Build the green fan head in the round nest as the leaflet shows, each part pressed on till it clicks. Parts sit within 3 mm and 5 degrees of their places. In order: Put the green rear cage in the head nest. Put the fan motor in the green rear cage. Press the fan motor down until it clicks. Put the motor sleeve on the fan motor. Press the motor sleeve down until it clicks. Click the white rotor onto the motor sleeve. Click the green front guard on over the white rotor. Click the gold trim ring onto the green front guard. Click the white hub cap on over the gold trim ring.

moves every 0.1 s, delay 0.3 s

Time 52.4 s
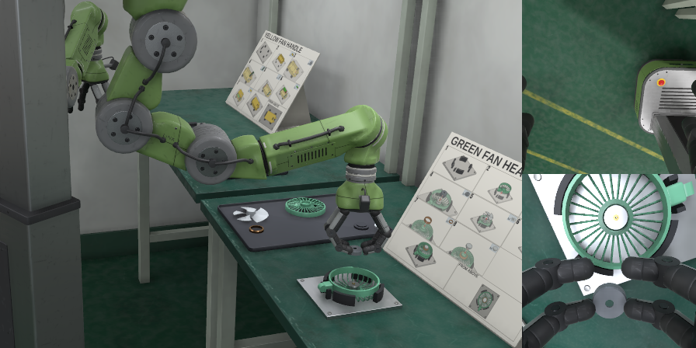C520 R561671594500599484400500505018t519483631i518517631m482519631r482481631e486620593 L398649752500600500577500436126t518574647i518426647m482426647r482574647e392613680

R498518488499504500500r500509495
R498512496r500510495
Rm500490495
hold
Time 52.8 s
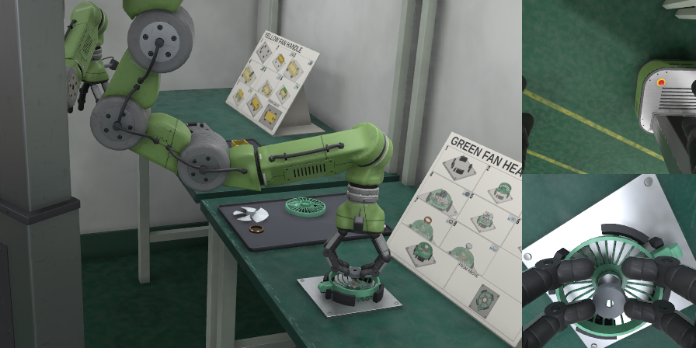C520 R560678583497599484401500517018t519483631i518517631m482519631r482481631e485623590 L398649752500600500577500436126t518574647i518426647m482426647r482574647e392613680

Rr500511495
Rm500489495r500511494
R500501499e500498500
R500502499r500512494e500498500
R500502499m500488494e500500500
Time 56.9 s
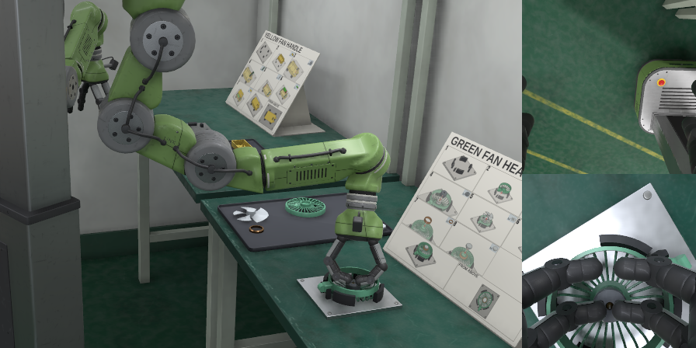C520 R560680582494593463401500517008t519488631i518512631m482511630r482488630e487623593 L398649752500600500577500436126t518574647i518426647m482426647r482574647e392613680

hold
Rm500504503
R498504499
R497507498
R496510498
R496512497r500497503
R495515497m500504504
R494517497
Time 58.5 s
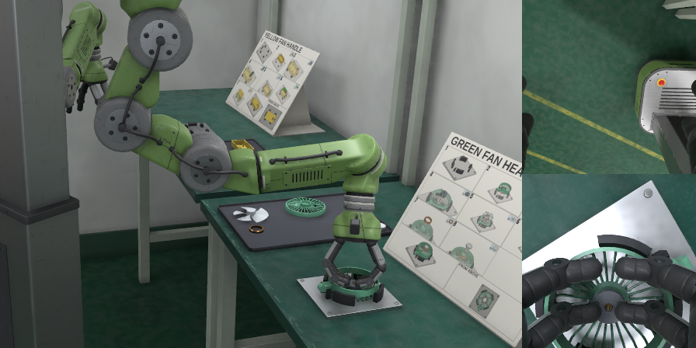C520 R559681582496594465401503517008t519488631i518512631m482512628r482486629e486624592 L398650752500600500577500436126t518574647i518426647m482426647r482574647e392613680

R498504498m500509508r500497507
R500492499t500495500i500505500m500513507r500494506
R500482499t500491500i500509500m500520505r500486504
R498475504t500487501i500512500m500521500r500484499
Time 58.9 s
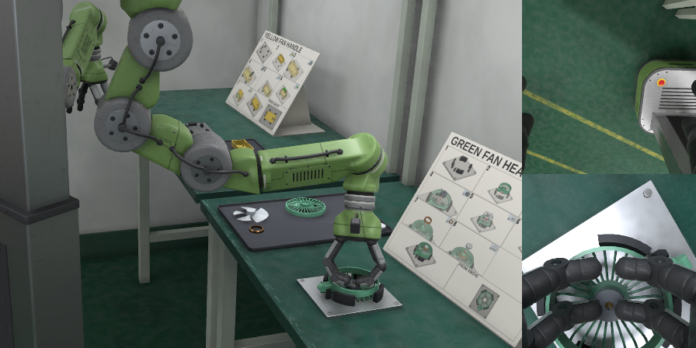C520 R559681582496594465401502517010t519487631i518513631m482512630r482487631e486624593 L398650752500600500577500436126t518574647i518426647m482426647r482574647e392613680

R492474518500500500500i500510500m500507496r500491496
R487479531501500500500m500498495r500497496
R484488541502499500500t500499499m500494496r500500497
R483497547503499500500
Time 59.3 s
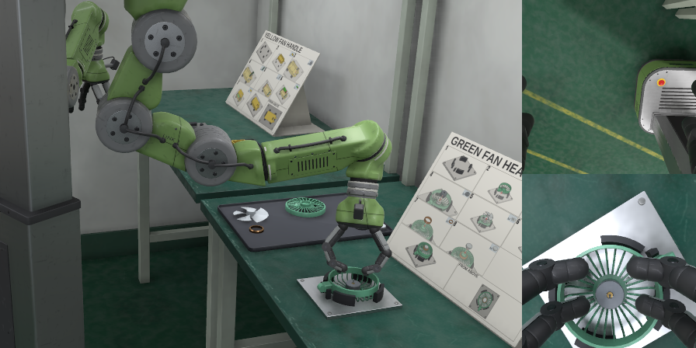C520 R559673584494593464401500517030t519476631i518522631m482532636r482474635e487620593 L399649752500600500577500436126t518574647i518426647m482426647r482574647e392613680

R482500548504499500500r500500499
R481500547504499500500
R480500547504499500500
R479500547504499500500
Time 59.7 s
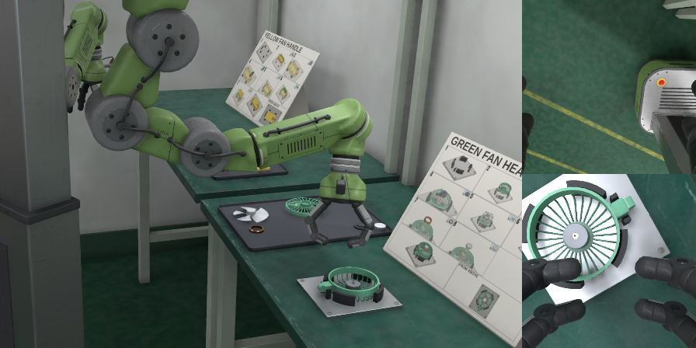C520 R551668605496594467401501515037t519473630i518527631m482527631r482473631e482617596 L398649752500600500577500436126t518574647i518426647m482426647r482574647e392613680

R477500546505498500500
R476500546505498500500
R475500545505499500500
R475500545505499500500
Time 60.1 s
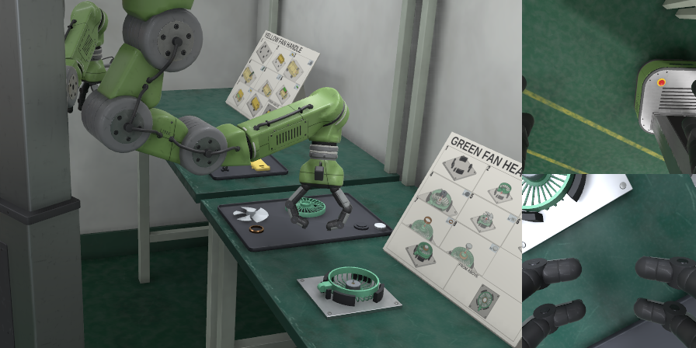C520 R541668625497596472401501513037t519473630i518527631m482527631r482473631e480618599 L398649752500600500577500436126t518574647i518426647m482426647r482574647e392613680

R473500544505498500500
R472500543505498500500e497498509 Le500501500
R471500543505499500500e497498510
R470501543505499500500e498501512
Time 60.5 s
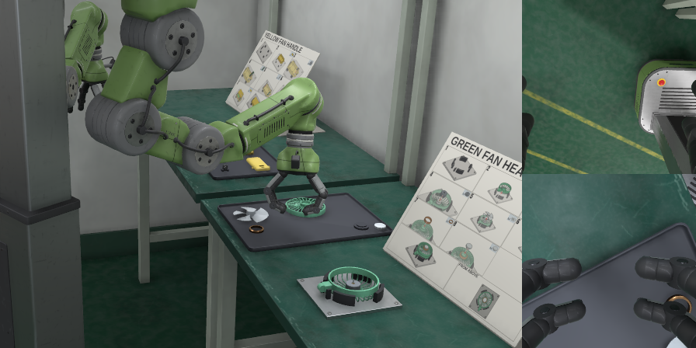C520 R531669642498597476401501511037t519473630i518527631m482527631r482473631e479619602 L398649752500600500577500436126t518574647i518426647m482426647r482574647e392613680

R470504541504499500500e498502514
R473507538504499500500e499503514
R478515530504499501500
R484520521
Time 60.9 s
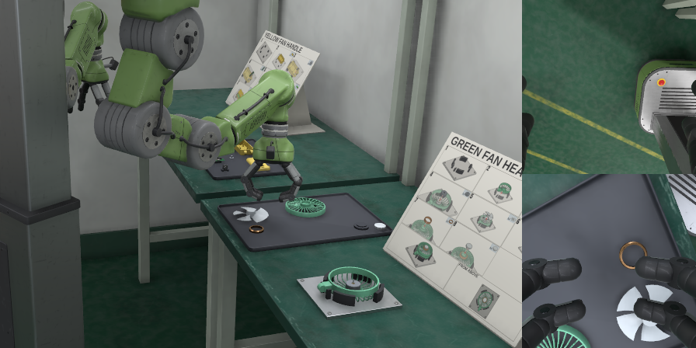C520 R518669660499598482400501509037t519473630i518527631m482527631r482473631e477619606 L398649752500600500577500436126t518574647i518426647m482426647r482574647e392613680

R491520512
R496517505502500500500
hold
R500502499
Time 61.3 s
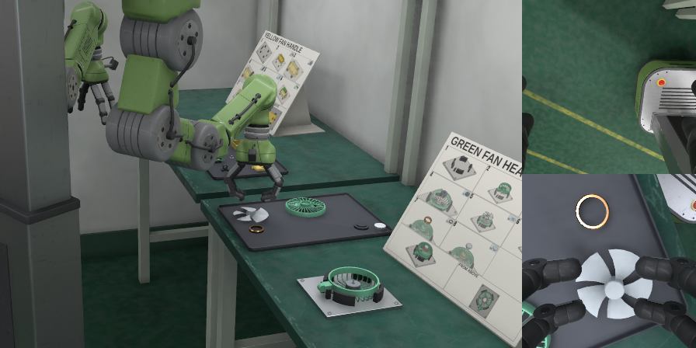C520 R509677672499599484400500508037t519473630i518527631m482527631r482473631e476623612 L398649752500600500577500436126t518574647i518426647m482426647r482574647e392613680

hold
hold
hold
hold
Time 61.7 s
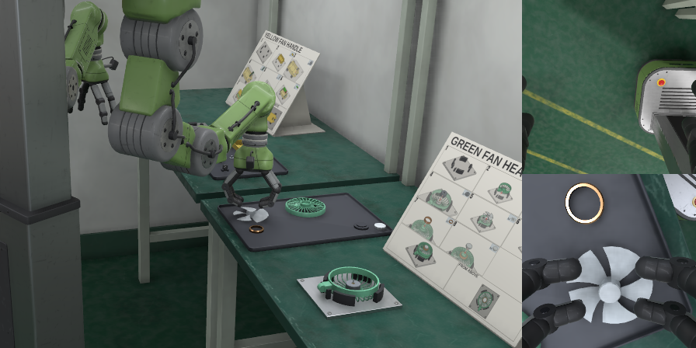C520 R509679672499599486400500508037t519473630i518527631m482527631r482473631e476625612 L398649752500600500577500436126t518574647i518426647m482426647r482574647e392613680

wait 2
R500502499t500504500i500495500m500495500r500505500
R500504499
R499505499t500504500i500495500m500495500r500505500
R499506498t500503500i500497500m500497500r500503500
R499507498t500498500i500499500r500501500
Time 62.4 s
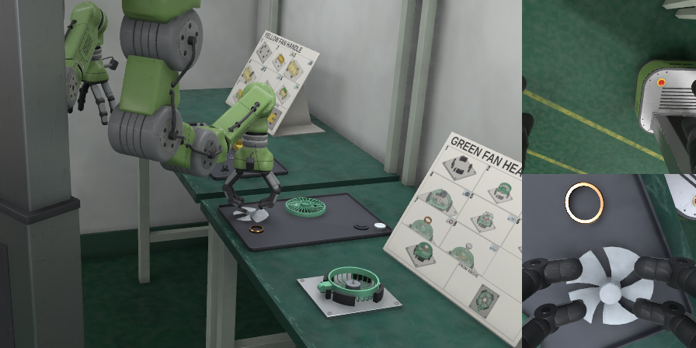C520 R509680672499599486400500508031t519476630i518524631m482524631r482476631e476625612 L398649752500600500577500436126t518574647i518426647m482426647r482574647e392613680

R500507499t500500499i500496498m500495498r500504498
R500505499t500501500i500499500m500499500r500501500
R500503499t500502500i500498499m500498499r500502499
Ri500501501m500502501r500499501
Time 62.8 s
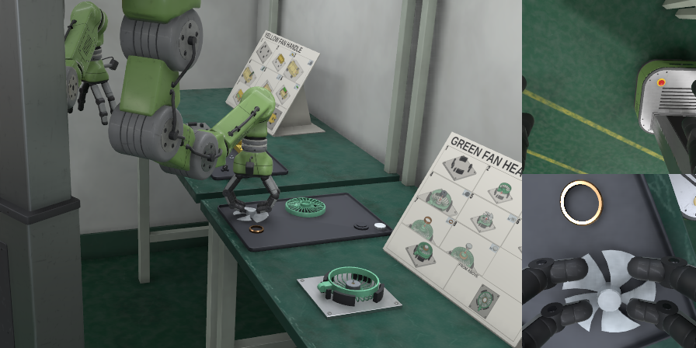C520 R508683672499599486400500508028t519477630i518521630m482520631r482479630e476627611 L398649752500600500577500436126t518574647i518426647m482426647r482574647e392613680

hold
R500500499
hold
Rt500503500i500497500m500497500r500503500
R500500499t500505500i500495500m500495500r500505500
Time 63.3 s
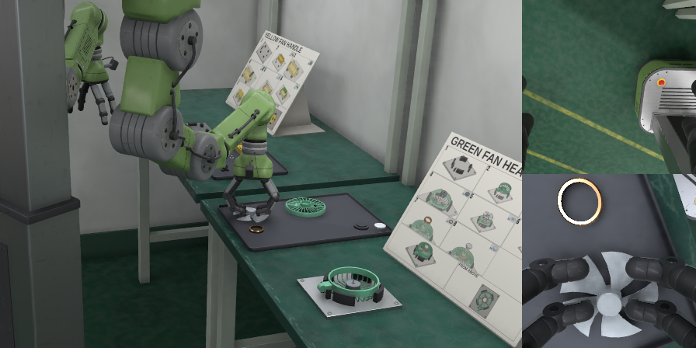C520 R508684672499599486400500508025t519479630i518520631m482521631r482480630e476627611 L398650752500600500577500436126t518574647i518426647m482426647r482574647e392613680

Rt500505500m500495500
R500500499t500504500i500495500m500495500r500505500
Rt500503500i500496500m500500499r500499500
Rm500500499r500499500
Rt500503500
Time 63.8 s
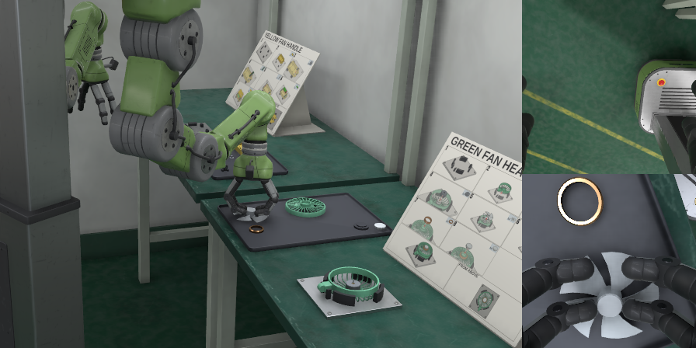C520 R508685672499599486400500508016t519484630i518516631m482517631r482483631e476627611 L398650752500600500577500436126t518574647i518426647m482426647r482574647e392613680

Rt500499499i500498498m500495498r500505498
Rt500501498i500495497m500492497r500508497
Rt500503497i500492495m500489495r500511495
R500499498t500503498i500494497m500490496
R500493498t500501500i500499500m500493497r500507497
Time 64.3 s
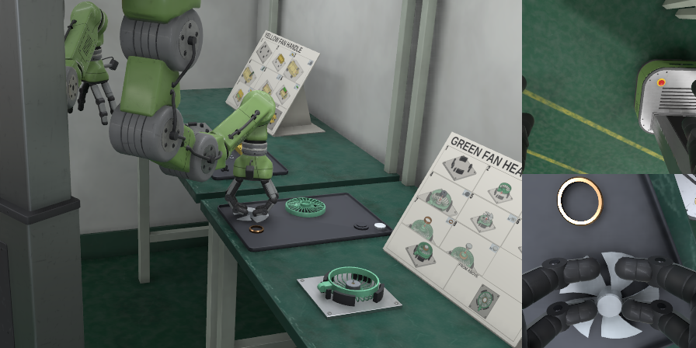C520 R508685672499599486400500508009t519486630i518512630m482517630r482483631e476627611 L398650752500600500577500436126t518574647i518426647m482426647r482574647e392613680

R501484498t500499501i500501501m500492497r500508497
R506476492i500501501
R512472485t500498501i500502501m500494497r500506497
R522476475t500499500i500501501r500506497
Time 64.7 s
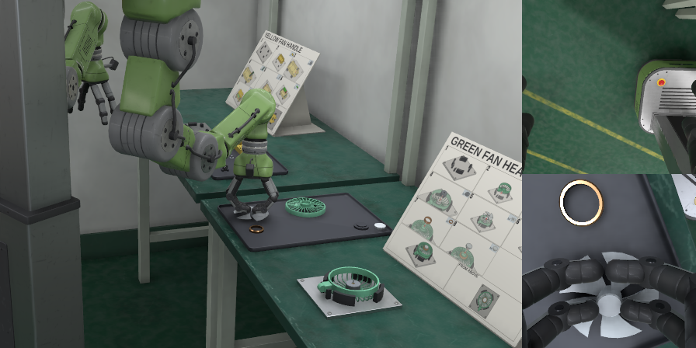C520 R509683672499599486400500508001t519489628i518506627m482516630r482484630e476627611 L398650752500600500577500436126t518574647i518426647m482426647r482574647e392613680

R530483465i500501500m500493496r500507497
R534491460t500501499i500499499m500492496r500508496
R534496458t500502499i500498498m500491495r500509495
R533499457i500497499m500490495r500510495
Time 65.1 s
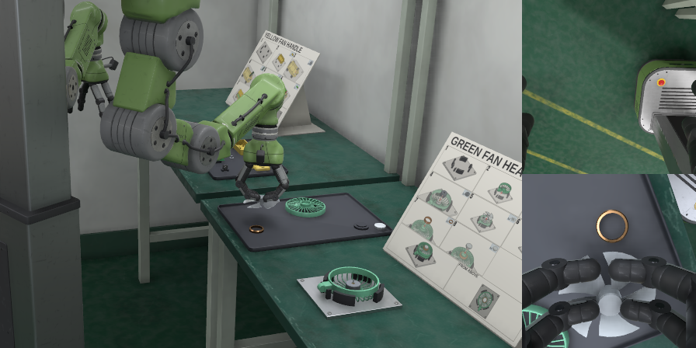C520 R516672665499599487400500508005t519487629i518508628m482516631r482484631e477622609 L398650752500600500577500436126t518574647i518426647m482426647r482574647e392613680

R532500457
R530500456
R528500455
R526500454
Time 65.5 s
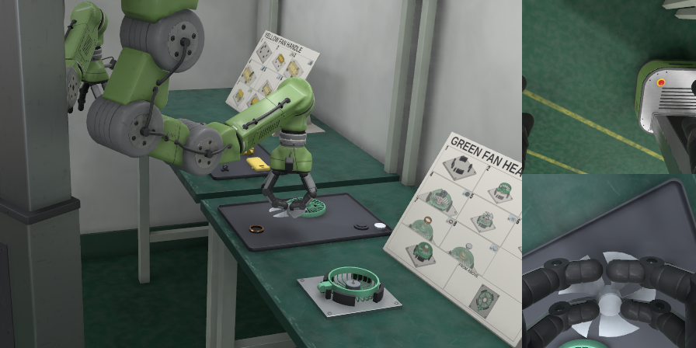C520 R533671645498599487400499508000t519489628i518505627m482516631r482484630e478620601 L398649752500600500577500436126t518574647i518426647m482426647r482574647e392613680

R524500452
R521500451
R519500450
R518500449
